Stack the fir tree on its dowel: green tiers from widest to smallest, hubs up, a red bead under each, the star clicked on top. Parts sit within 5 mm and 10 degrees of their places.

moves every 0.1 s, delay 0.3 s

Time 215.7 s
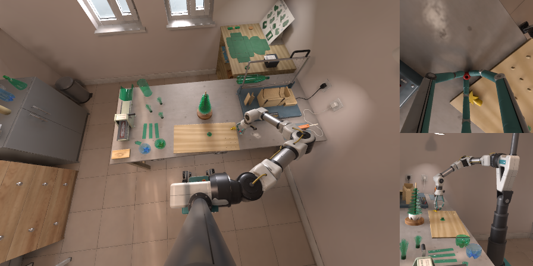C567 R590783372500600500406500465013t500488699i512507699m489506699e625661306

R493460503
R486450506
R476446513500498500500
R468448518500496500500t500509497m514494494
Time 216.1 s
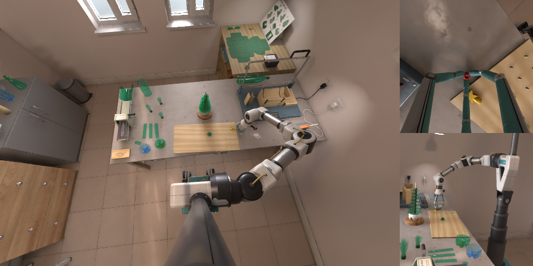C567 R590779372500600500406500465013t500488699i512507699m489506699e626659304

R461450522500495500500e485484523
R458452523499495500500
R458451524500495500500
R459452524500495500500
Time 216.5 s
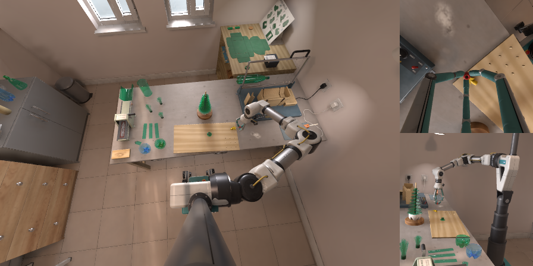C567 R582762377500600500407500463013t500488699i512507699m489506699e624654307

R459452524500495500500
R458453524500495500500
R458452524500496500500
R458452524500496500500
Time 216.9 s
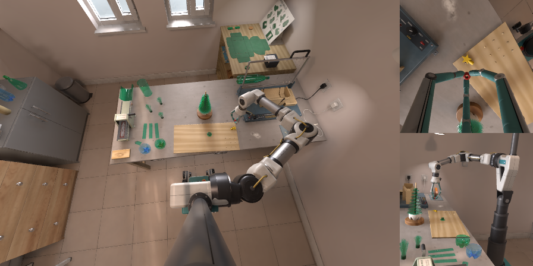C567 R569746385500600500410500457013t500488699i512507699m489507699e617648316

R458452524500496500500e469479525
R458453523500495500500e467481525
R458452523500495500500e465481524
R458452524501495500500e463482523
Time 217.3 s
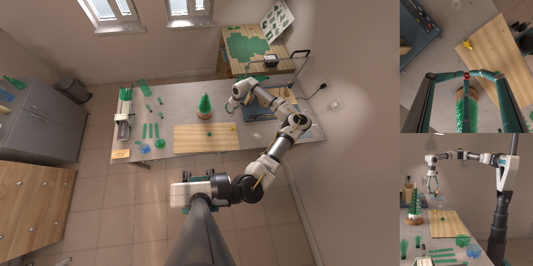C567 R555730394500600500412500453013t500488699i512507699m489507699e608642325

R458452524501496500500
R459453524501496499500
R458454524500495500500m514495495
R456456525500494500500
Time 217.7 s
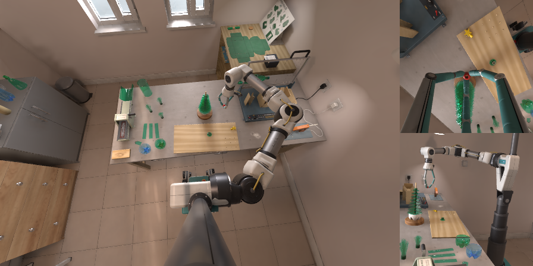C567 R542715402500600500415500448013t500488699i512507699m489507699e595635334

R452463527
R450471528
R451484527
R457496524
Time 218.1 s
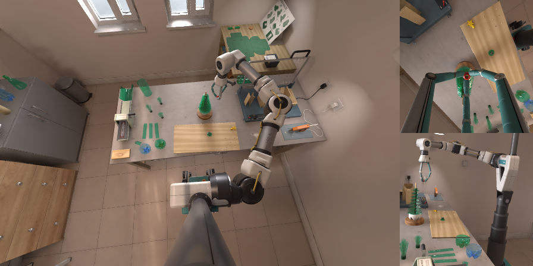C567 R528700411500600499418499443013t500488699i512507700m489507699e579630341

R470510516
R483518509
R494516503
hold
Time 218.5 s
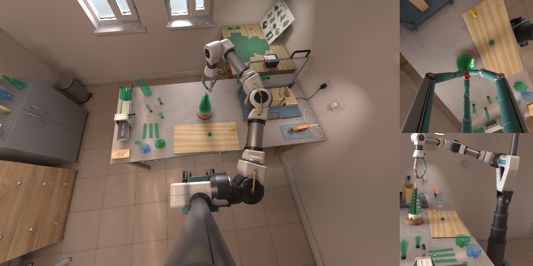C567 R513695420500600499419499442013t500488699i512507700m489507699e560630346

hold
hold
hold
hold
